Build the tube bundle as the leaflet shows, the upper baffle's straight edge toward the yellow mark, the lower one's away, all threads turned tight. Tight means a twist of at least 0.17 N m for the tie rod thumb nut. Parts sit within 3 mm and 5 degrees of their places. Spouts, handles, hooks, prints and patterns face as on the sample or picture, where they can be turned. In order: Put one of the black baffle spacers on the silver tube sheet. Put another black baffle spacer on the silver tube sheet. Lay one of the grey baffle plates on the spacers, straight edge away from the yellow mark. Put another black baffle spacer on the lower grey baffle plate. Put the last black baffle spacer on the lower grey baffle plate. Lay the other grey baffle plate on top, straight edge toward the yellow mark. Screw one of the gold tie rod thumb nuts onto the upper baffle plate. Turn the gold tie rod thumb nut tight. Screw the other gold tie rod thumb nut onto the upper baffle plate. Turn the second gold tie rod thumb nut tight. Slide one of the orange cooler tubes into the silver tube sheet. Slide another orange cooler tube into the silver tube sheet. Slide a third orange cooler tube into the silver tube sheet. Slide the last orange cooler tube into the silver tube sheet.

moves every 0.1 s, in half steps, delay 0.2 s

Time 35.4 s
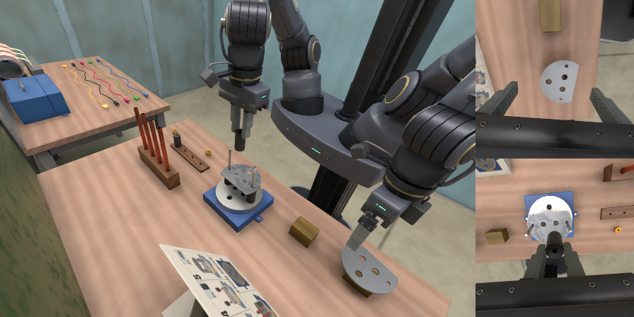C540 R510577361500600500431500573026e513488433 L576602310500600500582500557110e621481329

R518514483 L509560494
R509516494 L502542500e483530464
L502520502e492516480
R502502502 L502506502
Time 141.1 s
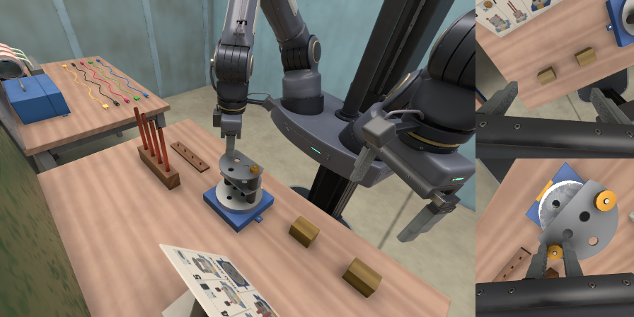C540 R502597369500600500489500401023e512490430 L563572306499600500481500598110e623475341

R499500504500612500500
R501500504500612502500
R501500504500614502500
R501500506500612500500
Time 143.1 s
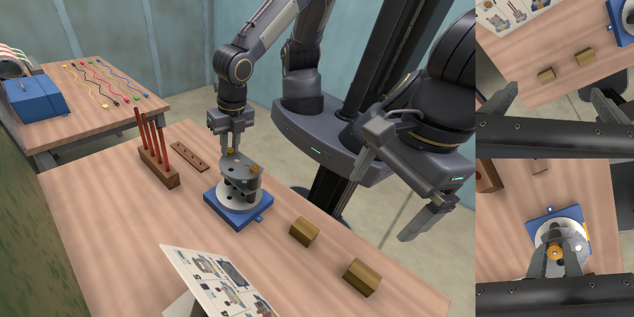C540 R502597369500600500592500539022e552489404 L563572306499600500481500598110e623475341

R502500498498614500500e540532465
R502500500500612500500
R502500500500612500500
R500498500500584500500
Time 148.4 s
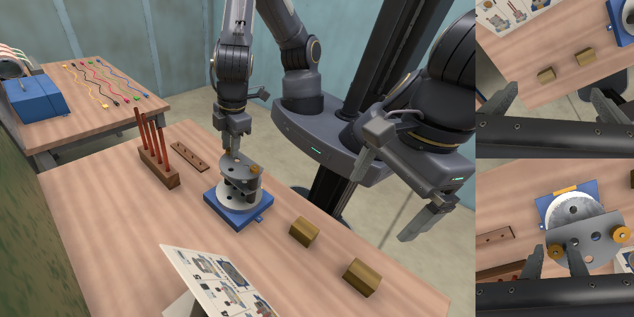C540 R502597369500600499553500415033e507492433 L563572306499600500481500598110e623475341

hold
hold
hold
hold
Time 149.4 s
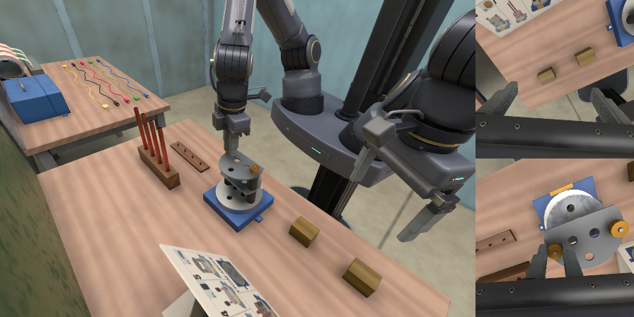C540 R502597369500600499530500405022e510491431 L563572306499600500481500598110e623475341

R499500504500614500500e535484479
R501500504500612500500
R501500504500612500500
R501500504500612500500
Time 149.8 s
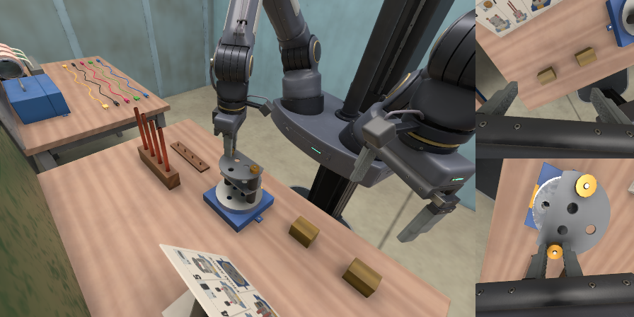C540 R502597369500600499458500409022e515488428 L563572306499600500481500598110e623475341

R501500504500610500500
R501500504500612500500
R501500504500614500500
R503500505502614500500
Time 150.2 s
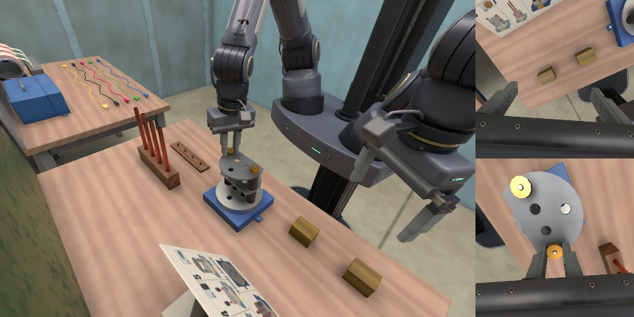C540 R502597368500600499405500469022e522486424 L563572306499600500481500598110e623475341

R502498502500500500500
hold
hold
hold
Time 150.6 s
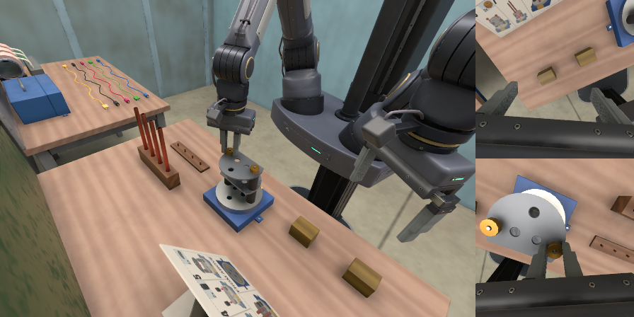C540 R502597369499600499401500513022e525485422 L563572306499600500481500598110e623475341

hold
hold
R500498502498508500500
R500498502498516500500
hold
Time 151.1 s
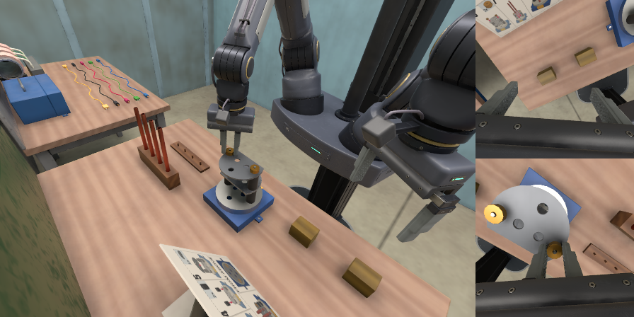C540 R502597369500600499401500511022e525485422 L563572306499600500481500598110e623475341

hold
R502498502500504500500
hold
hold
R502498502500514500500
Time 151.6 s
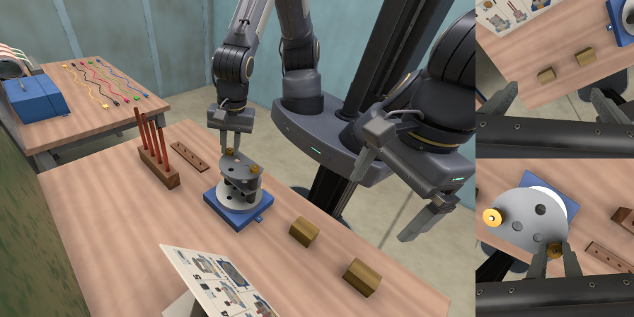C540 R502597369500600499401500517022e526485422 L563572306499600500481500598110e623475341

R502498502500522500500
R502498502500518500500
hold
hold
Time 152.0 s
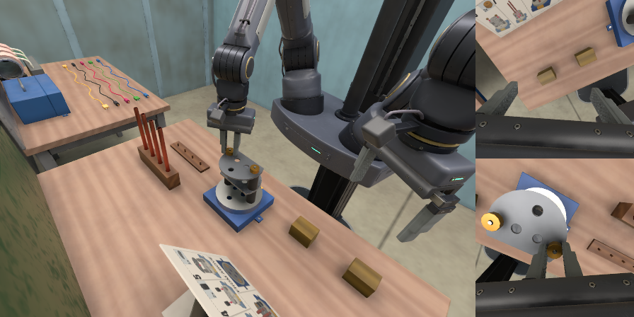C540 R502597369500600499403500525022e526485421 L563572306499600500481500598110e623475341

R502498502500504500520
hold
hold
hold
hold
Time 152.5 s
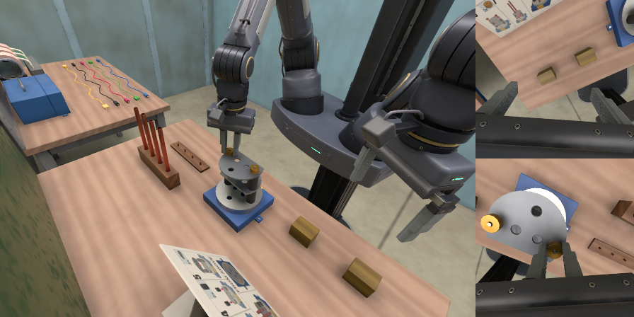C540 R502597369500600499404500526029e527485421 L563572306499600500481500598110e623475341

R500500502
hold
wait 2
R500470502500500500485
R495438503500502500500
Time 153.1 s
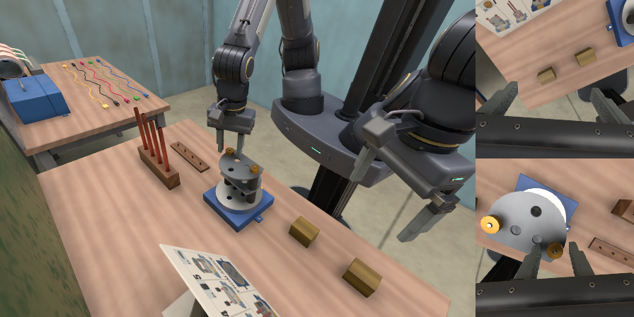C540 R502597369500600499404500528042e527485421 L563572306499600500481500598110e623475341

R482418507498512500500
R463414511500522500500
R437434515500526500500
R415464517500528500500
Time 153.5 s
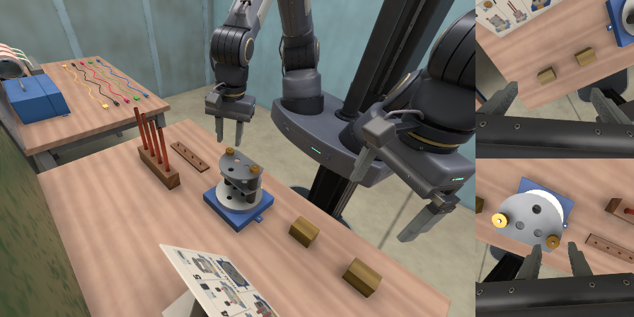C540 R500586369500600499405500531032e529481427 L564572306499600500481500598110e623475341

R402486520500528498500
R401496522500526498500
R397500523500528500500
R401502522500528500500
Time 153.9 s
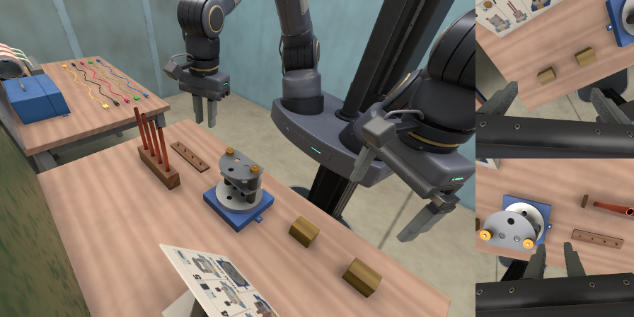C540 R483577372500600499413500550027e524482429 L563572306499600500481500598110e623475341

R408506520500526500500
R419508518500526502500
R444514513500516502500
R465516509
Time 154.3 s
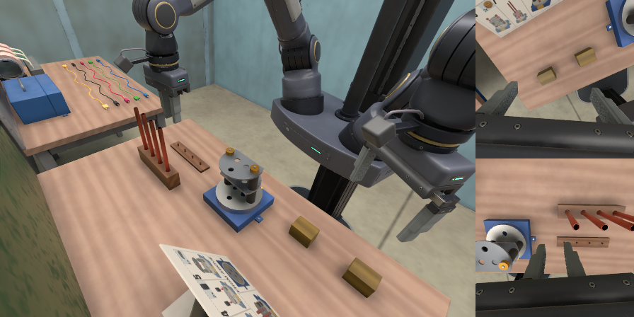C540 R461577376501600499425501567027e515490426 L563572306499600500481500598110e623475341

R485512505
hold
hold
hold
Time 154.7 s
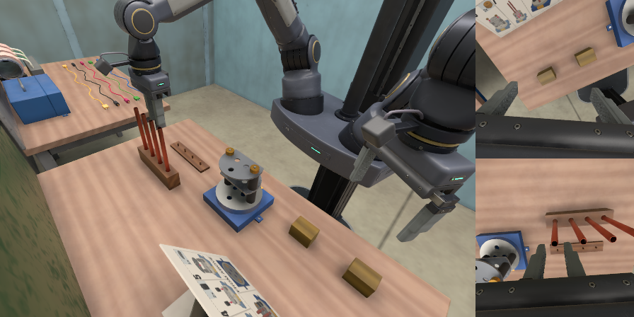C540 R452580378500600499430501572027e510494424 L563572306499600500481500598110e623475341

hold
R502514500
R504530501
R504538503
R502536502
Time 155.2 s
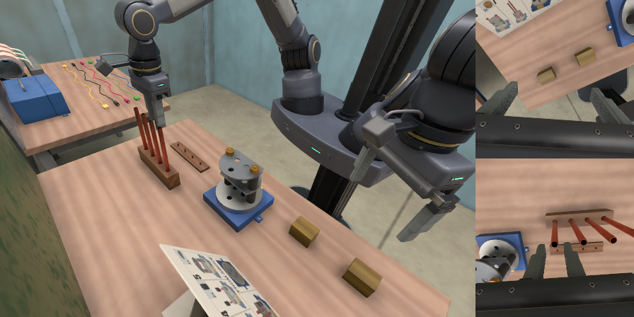C540 R452582378500600499430500572027e510494424 L563572306499600500481500598110e623475341

R502530500
R502520500e499510485
R502510502500502500500e501506488
hold
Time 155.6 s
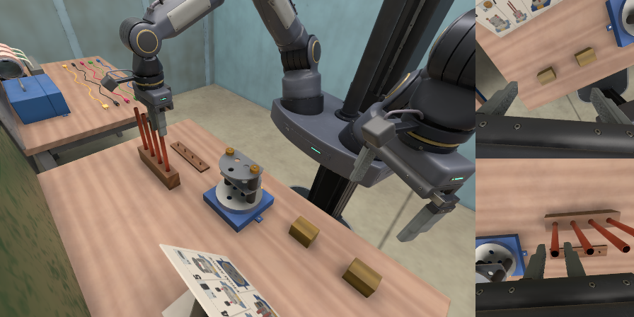C540 R453589378500600499430500572027e508497423 L563572306499600500481500598110e623475341

R502498502500500500500
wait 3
R500498502500500500473
hold
hold
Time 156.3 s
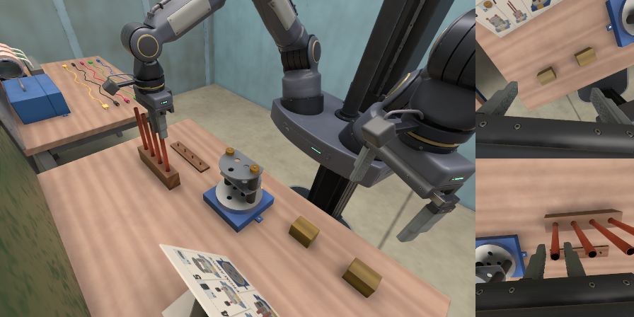C540 R453591378500600500431500572027e508497421 L563572306499600500481500598110e623475341

hold
hold
hold
hold
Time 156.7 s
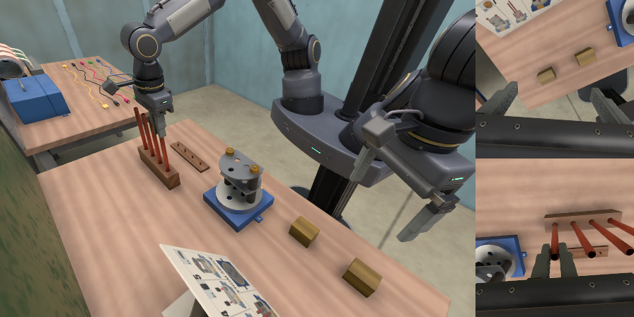C540 R453591378500600500431500572012e508497421 L563572306499600500481500598110e623475341

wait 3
R502470502
R502438500
R502410500
R504400501
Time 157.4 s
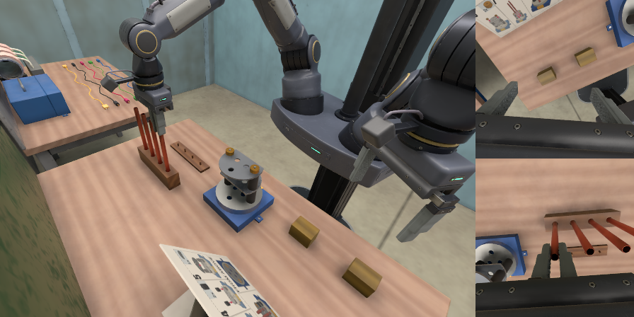C540 R453587378500600500431500572012e509497422 L563572306500600500481500598110e623475341

R510394500
R521394498
R537402498
R553408493
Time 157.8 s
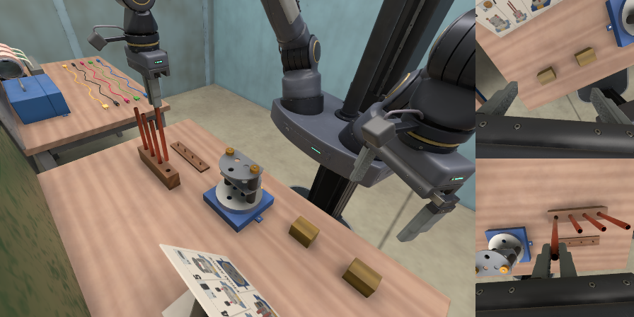C540 R454566378500600500431500572012e513491426 L563572306499600500481500598110e623475341

R570426490
R582442487
R595458485
R601472484
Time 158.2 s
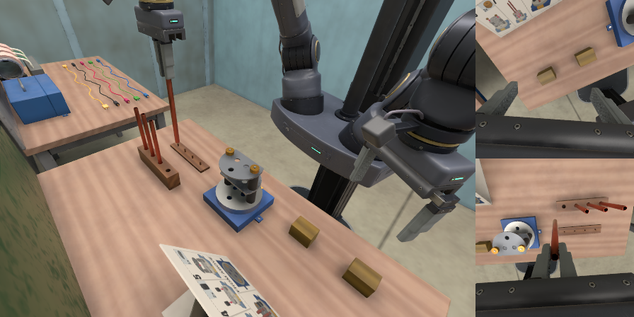C540 R466548376500600500431500572012e521484430 L563572306500600500481500598110e623475341

R604484483
R604492483
R606496483
R601500484
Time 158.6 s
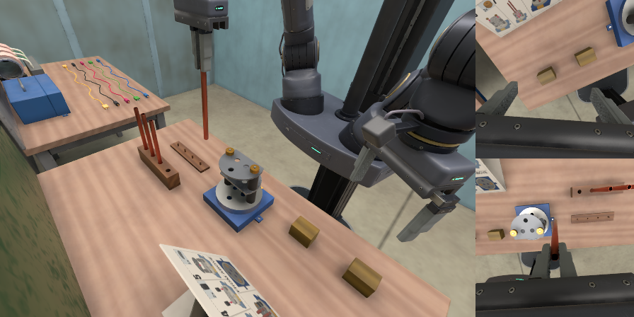C540 R488543371500600500431500572012e532477435 L563572306500600500481500598110e623475341

R599506484
R588516488
R561524492
R536530495
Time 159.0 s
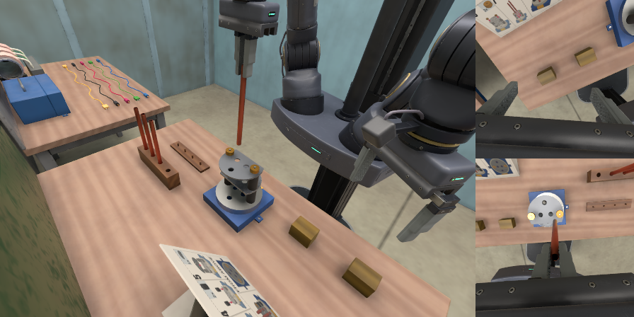C540 R510544368500600500431500572012e541473439 L563572306499600500481500598110e623475341

R516530499
R506524501
R502512502
hold
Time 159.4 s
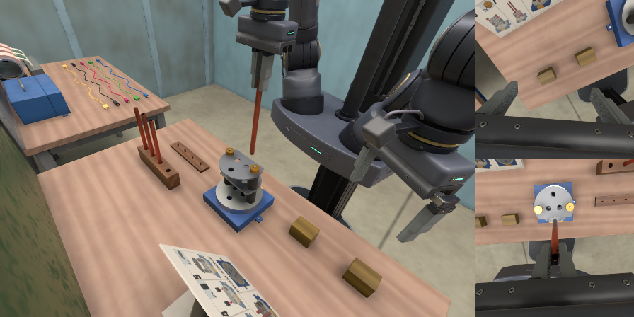C540 R517550367500600500431500572012e543473438 L563572306499600500481500598110e623475341

hold
hold
R499502504
R499508504e506500493
R500514502
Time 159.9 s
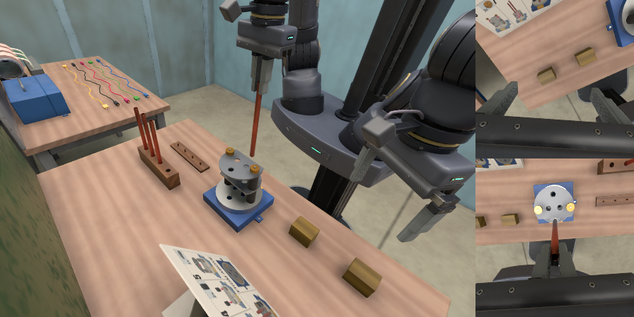C540 R517551366500600500431500572012e543473438 L563572306499600500481500598110e623475341

R502520502
R502532502
R502542502
R502552502
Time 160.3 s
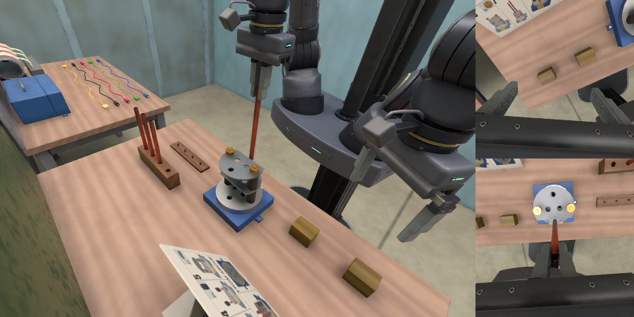C540 R517555367500600500431500572012e543473437 L563572306499600500481500598110e623475341

R500558502
R501560504
R501560504
R500560502
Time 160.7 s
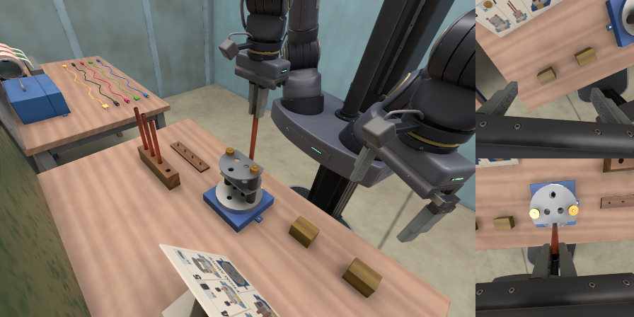C540 R517567366500600500431500572012e542474433 L563572306499600500481500598110e623475341

R500558502
R502548502
R502534502
R502524502
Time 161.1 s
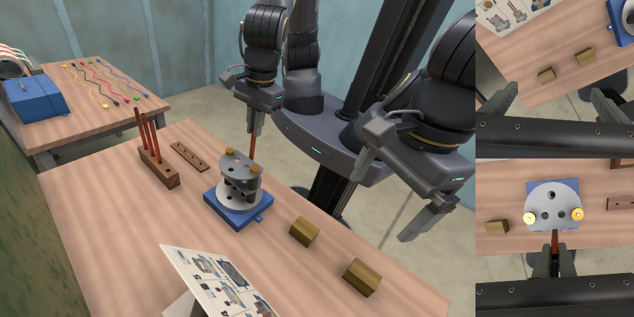C540 R516581366500600500431500572012e540477427 L563572306499600500481500598110e623475341

R501516504
hold
R500500502
hold
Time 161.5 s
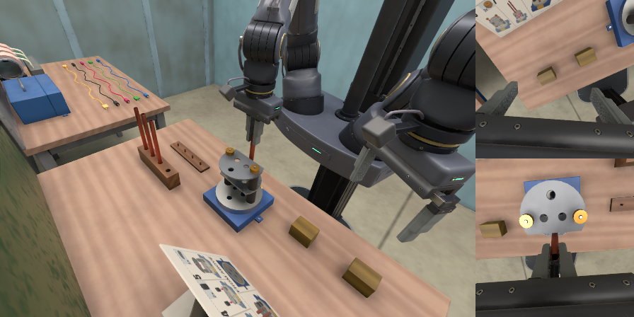C540 R517586367500600500431500572012e539478424 L563572306499600500481500598110e623475341

hold
R502500502500500502516
hold
hold
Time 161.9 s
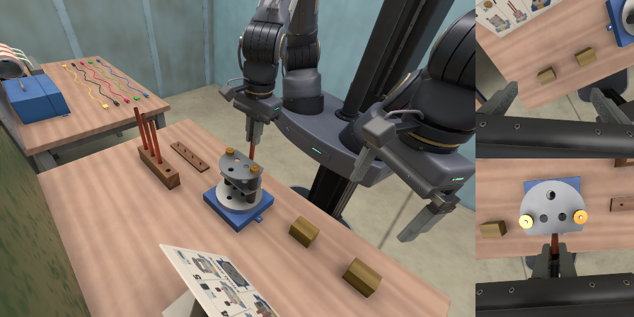C540 R517586367500600500431500572012e539478424 L563572306499600500481500598110e623475341

R500500502500500500500
hold
hold
hold
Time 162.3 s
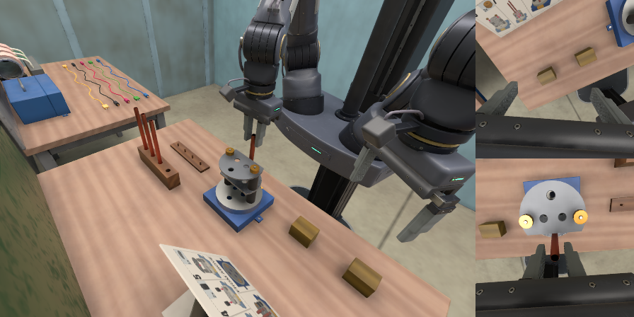C540 R517586366500600500431500572028e539479424 L563572306499600500481500598110e623475341

hold
R500494502
R499470504
R493446505
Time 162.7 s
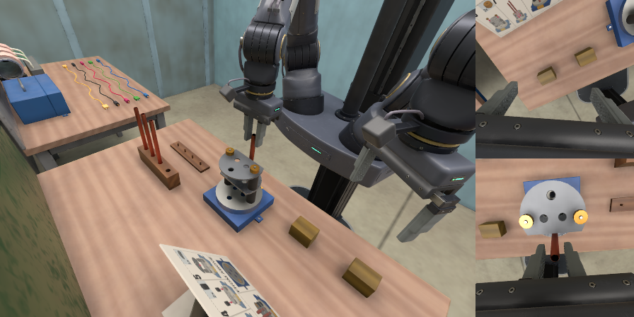C540 R517586366500600500431500572028e539478424 L563572306499600500481500598110e623475341

R462446515
R425462525
R404482529
R398494530
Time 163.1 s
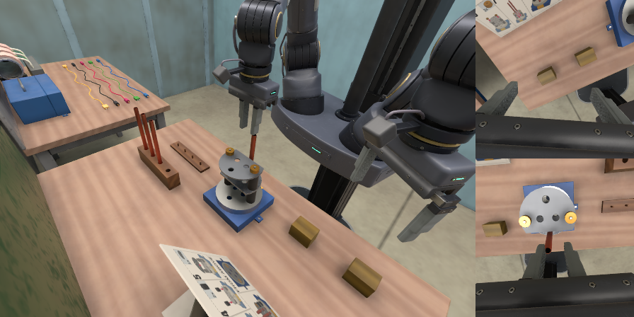C540 R511576368500600500431500572028e539477429 L564572306499600500481500598110e623475341

R402500530
R402500530
R402500530
R399500532
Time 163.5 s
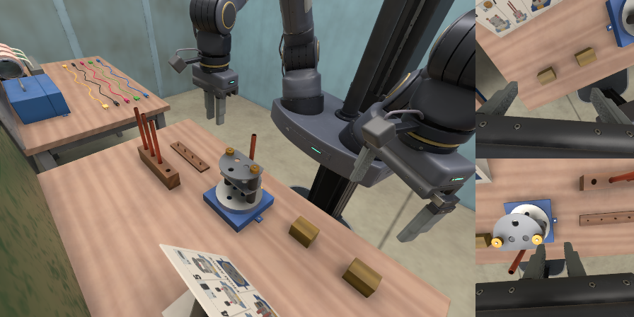C540 R489575374500600500431500572028e530479431 L563572306499600500481500598110e623475341

R401502532
R402506530
R398510530
R404516529
